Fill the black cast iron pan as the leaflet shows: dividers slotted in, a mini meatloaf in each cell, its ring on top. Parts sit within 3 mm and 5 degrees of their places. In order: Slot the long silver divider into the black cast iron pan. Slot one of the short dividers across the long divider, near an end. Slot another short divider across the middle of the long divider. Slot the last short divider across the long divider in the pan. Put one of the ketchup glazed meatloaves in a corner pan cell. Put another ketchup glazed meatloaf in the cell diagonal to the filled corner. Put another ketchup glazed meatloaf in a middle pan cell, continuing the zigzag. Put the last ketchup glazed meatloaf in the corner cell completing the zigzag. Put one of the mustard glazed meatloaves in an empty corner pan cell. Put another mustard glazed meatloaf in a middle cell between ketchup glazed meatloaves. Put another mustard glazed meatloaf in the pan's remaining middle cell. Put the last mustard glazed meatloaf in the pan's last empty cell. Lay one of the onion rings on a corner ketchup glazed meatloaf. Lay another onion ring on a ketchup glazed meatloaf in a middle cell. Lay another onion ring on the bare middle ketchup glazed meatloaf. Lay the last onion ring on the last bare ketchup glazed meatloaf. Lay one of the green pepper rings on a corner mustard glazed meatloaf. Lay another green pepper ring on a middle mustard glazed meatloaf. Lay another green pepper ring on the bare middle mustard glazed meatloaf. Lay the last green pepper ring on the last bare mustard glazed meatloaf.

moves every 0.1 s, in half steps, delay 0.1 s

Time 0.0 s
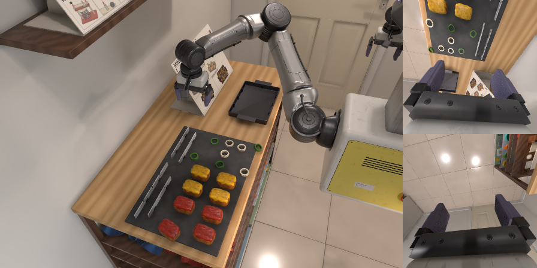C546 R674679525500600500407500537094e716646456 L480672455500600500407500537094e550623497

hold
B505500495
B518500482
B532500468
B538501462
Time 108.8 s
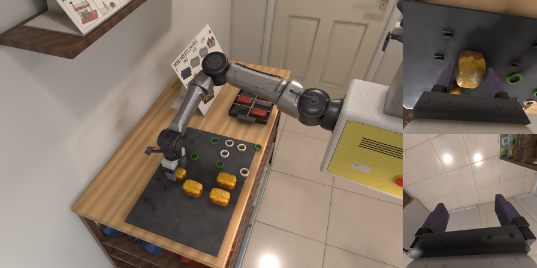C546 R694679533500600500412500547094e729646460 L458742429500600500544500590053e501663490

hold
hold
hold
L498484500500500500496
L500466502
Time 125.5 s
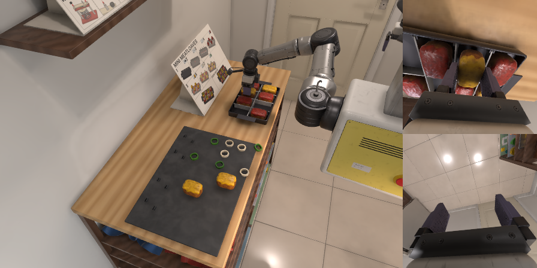C546 R695679533500600500412500547094e729646460 L543741553500600500539500592048e612661524

L500512500500500500508
hold
hold
hold
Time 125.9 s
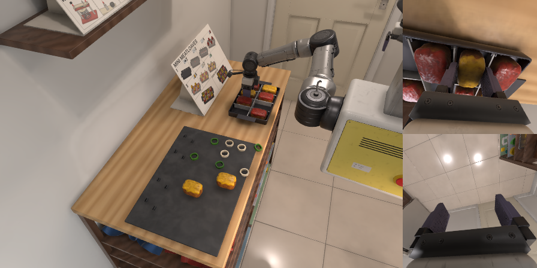C546 R694679533500600500412500547094e729646460 L543743553500600500539500592055e612663524

hold
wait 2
L500480500
L499460498500500500512e499466498
L491446485e499456496
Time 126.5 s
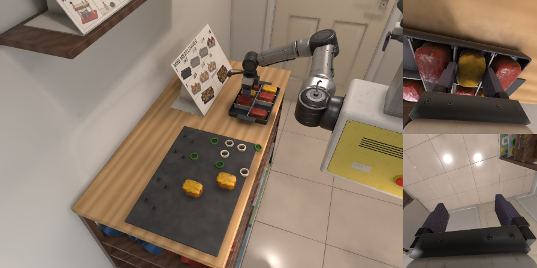C546 R694679533500600500412500547094e729646460 L543742553500600500539500592056e612662524

L483446467e501460494
L472456440500498500500
L462470421
L455484407500496500500
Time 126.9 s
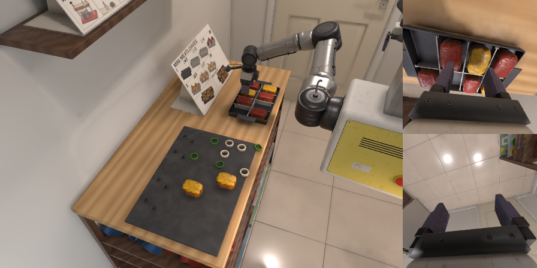C546 R695679533500600500412500547094e729646460 L540731546500600500539500592065e612654523

L452494402500494500500
L452498400498494500500
L453500398498494500500
L452500400500494500500
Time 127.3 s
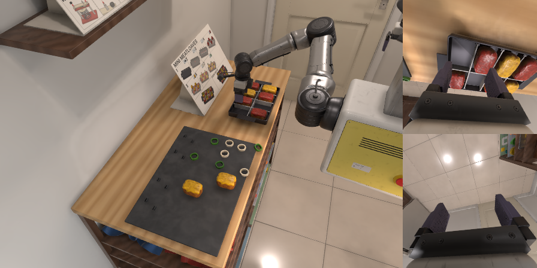C546 R694679533500600500412500547094e729646460 L530729526500600501535500594068e605650525

L452500400500492500500e429496513
L450500399498492500500e421494512
L452500400498494500500e415502510
L452500400500494500500
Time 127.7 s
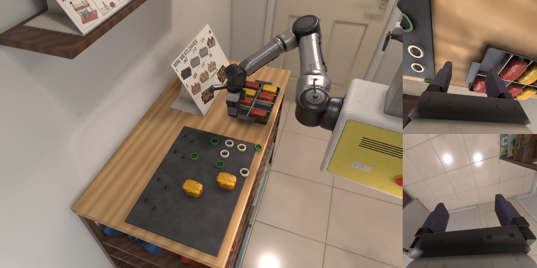C546 R694679533500600500412500547094e729646460 L519729504500600501530499595068e590649528

L452500400500492500500
L450500399500492500500
L451500397500494502500
L453500398498494501500
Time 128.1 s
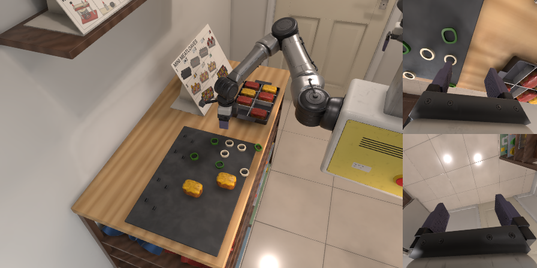C546 R695679533500600500412500547094e729646460 L509729483500600501525499597068e569652528

L452500400498492500500
L450500399500492500500
L450500399500494500500
L452500400500496500500
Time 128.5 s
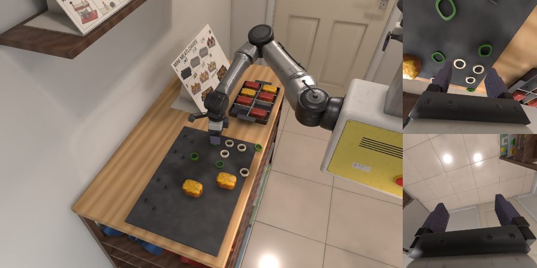C546 R694679533500600500412500547094e729646460 L499729461500600501521499598068e545656523

L452500400500496500500
L453500398500494500500
L453500398
L452502400
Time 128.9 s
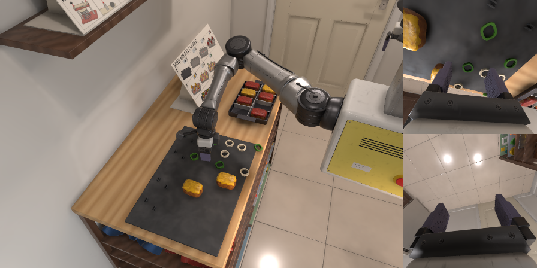C546 R694679533500600500412500547094e729646460 L488729440500600501517499599068e522661511

L452504402498498501500
L455510405
L459518414
L472526440
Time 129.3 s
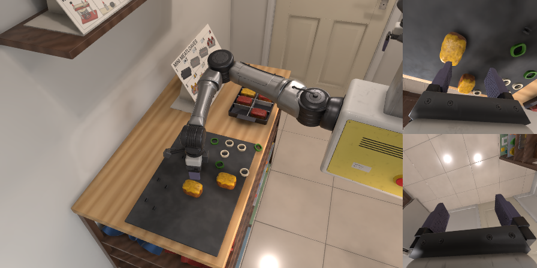C546 R694679533500600500412500547094e729646460 L478730419500600500516500599068e504665494

L485530468
L494524490
L499516498500500500500
hold
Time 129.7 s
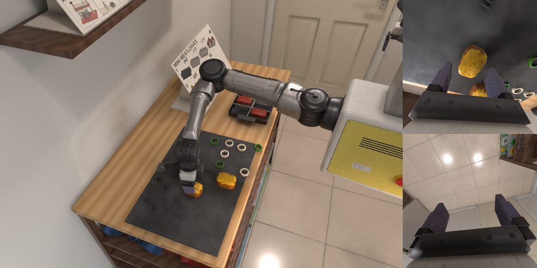C546 R694679533500600500412500547094e729646460 L474735410500600500516500599068e498668485

L500502500
hold
hold
L501502504500510500495
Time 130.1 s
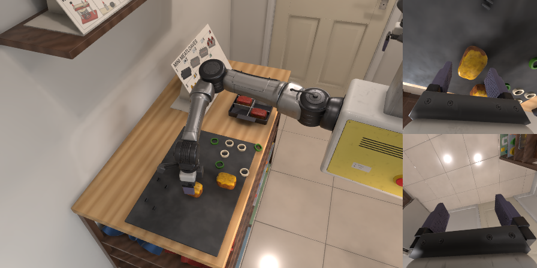C546 R694679533500600500412500547094e729646460 L474736410500600500516500599068e498668485

L502506507500522500500
L502510507500528500500
L501510502500528500500
L500512500500524500500
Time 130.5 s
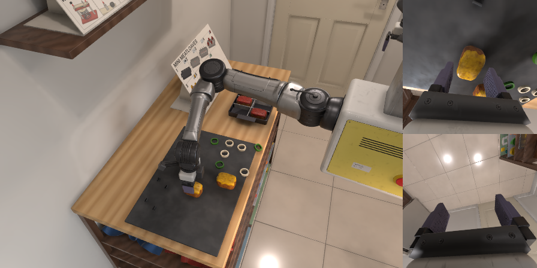C546 R694679533500600500412500547094e729646460 L474737411500600500528500596063e498668485

L500516500500518500500
L500520502500510500500
L500520502
L500514500
